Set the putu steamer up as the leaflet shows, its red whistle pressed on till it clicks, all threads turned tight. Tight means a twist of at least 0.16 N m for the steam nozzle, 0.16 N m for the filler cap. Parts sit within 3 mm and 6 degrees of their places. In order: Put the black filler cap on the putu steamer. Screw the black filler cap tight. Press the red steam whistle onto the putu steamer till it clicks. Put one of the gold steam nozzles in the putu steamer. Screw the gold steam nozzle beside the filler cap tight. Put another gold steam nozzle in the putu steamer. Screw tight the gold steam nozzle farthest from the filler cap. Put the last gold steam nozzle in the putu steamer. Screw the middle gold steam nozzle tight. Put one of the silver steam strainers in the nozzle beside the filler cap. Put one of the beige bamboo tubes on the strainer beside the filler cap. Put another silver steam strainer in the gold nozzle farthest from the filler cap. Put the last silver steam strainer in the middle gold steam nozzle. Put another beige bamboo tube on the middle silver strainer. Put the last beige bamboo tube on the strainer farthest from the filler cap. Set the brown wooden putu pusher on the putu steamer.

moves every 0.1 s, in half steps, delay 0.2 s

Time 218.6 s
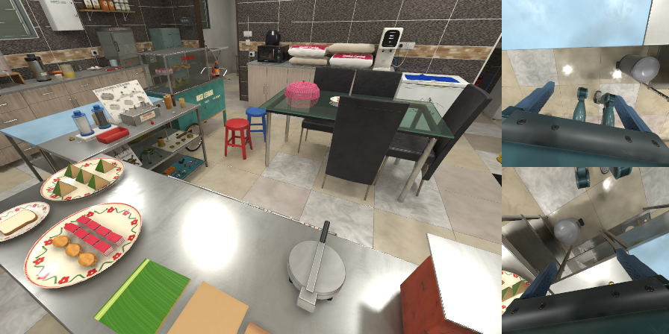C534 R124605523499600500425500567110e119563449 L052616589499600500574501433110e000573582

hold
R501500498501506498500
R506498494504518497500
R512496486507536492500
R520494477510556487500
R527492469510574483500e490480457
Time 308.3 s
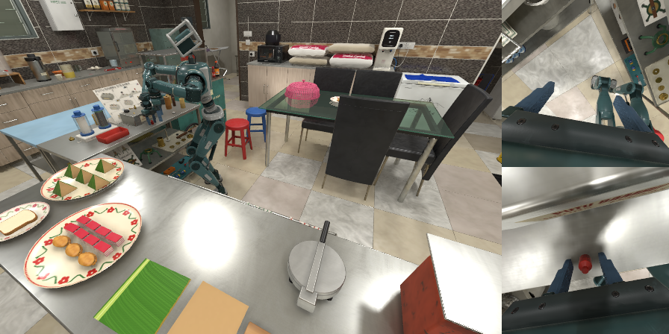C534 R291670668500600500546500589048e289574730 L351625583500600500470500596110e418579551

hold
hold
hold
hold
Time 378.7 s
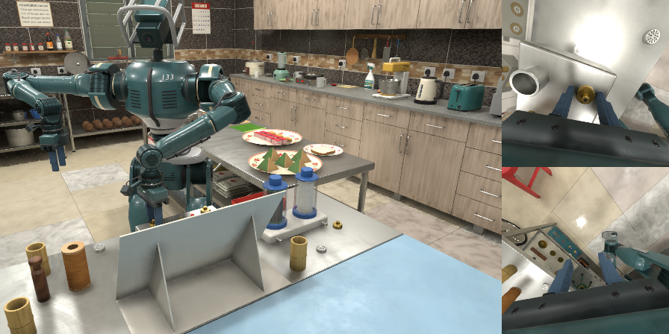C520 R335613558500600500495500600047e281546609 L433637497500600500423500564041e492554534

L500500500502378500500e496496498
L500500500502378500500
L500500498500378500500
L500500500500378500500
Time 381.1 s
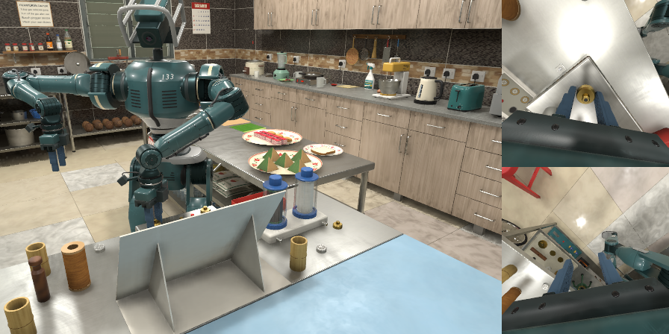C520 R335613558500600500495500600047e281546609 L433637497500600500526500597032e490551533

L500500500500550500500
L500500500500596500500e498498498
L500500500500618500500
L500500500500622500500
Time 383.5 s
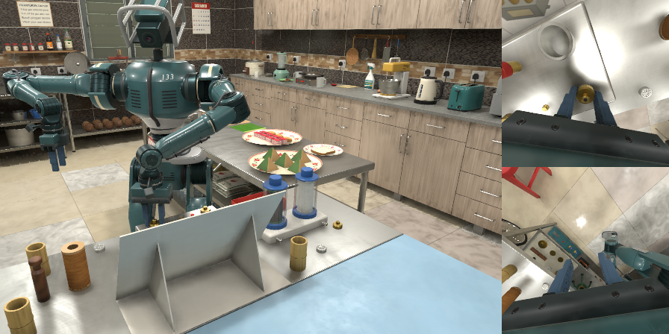C520 R335613558500600500495500600047e281546609 L433637497500600500404500527032e492555534

L500500498498572500500
L500500498500528500500
hold
hold
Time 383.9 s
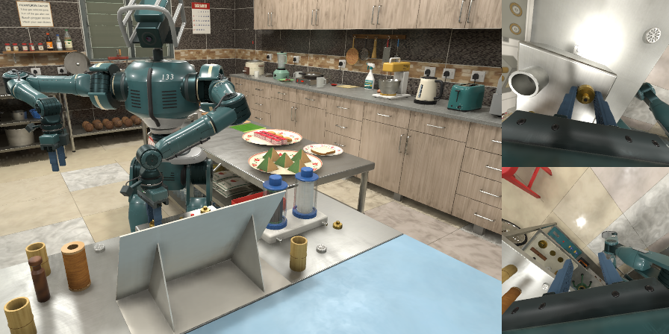C520 R335613558500600500495500600047e281546609 L433637497500600500440500580032e492555534

L500500500500500500510
L500500500500500500509
hold
hold
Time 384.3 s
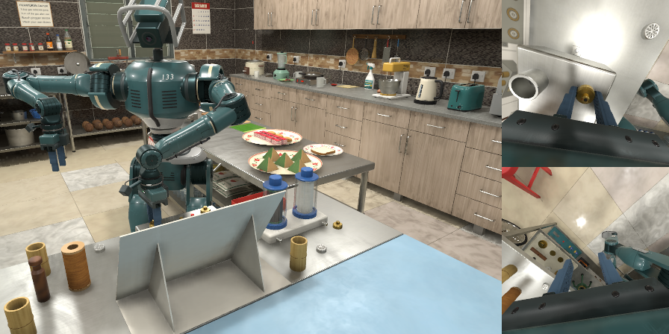C520 R335613558500600500495500600047e281546609 L433637497500600500441500581041e492555534

L500500500500490500500
L500500500500450500500
L500500500500406500500e500492500
L500502500500382500500
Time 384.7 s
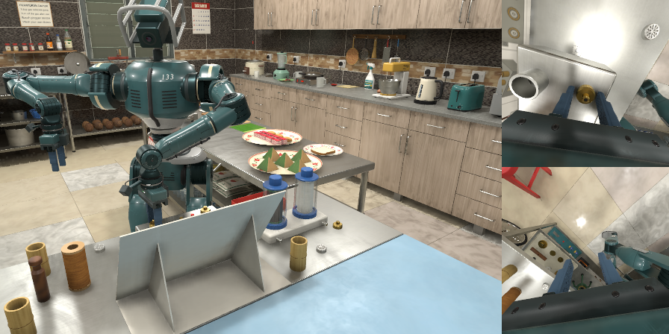C520 R335613558500600500495500600047e281546609 L433637497500600500436500577041e492555534

L498500500500378500500
L500500500500378500500
L500500500500378500500
L500500500500378502500e498494498
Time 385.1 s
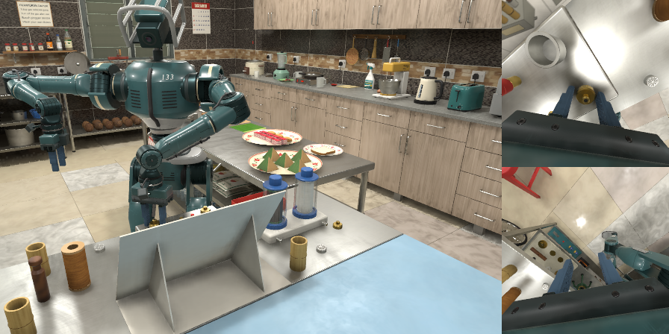C520 R335613558500600500495500600047e281546609 L433638497500600500400500503041e491554534

L500500500500378502500
L500498500500378500500
L500498500500378500500
L500500500500378500500
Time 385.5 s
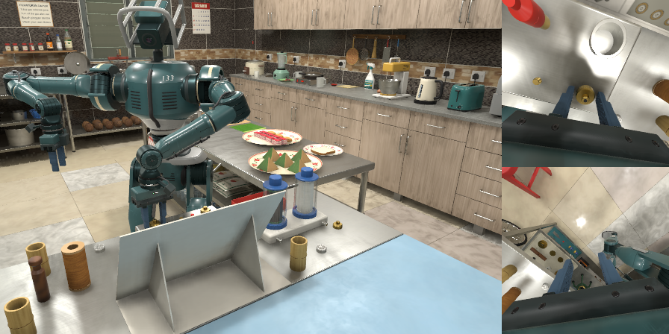C520 R335613558500600500495500600047e281547609 L433638497500600500435500424041e491554534

L500500500500378502500
L500500498500378502500
L500500500500378500500e494492498
L500500500502378500500
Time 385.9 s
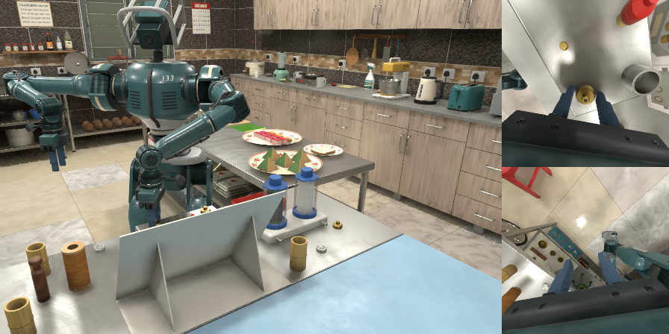C520 R335613558500600500495500600047e281547609 L433637497500600500519500402041e491554534

L500500500500378500500
L502502500500378500500
L500500500500378500500
L500500500500378502500
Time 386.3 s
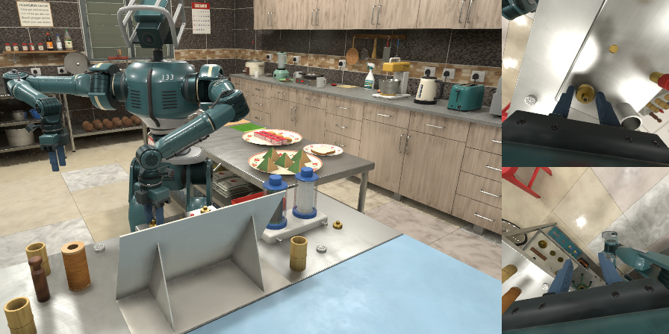C520 R335613558500600500495500600047e281546609 L433638497500600500589500454041e491553533

L500500500500376502500e500490500
L500500500502378500500
L498498500502386500480
L500502502500428500500
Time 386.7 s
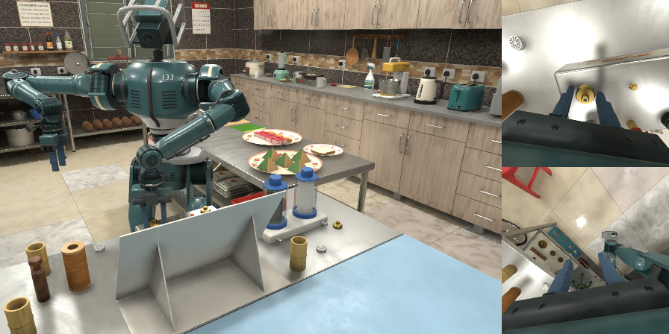C520 R335613558500600500495500600047e281546609 L433637497500600500591500541041e490551533

L500500500500472500500
hold
L500500500500508500500
L500500500500550500500
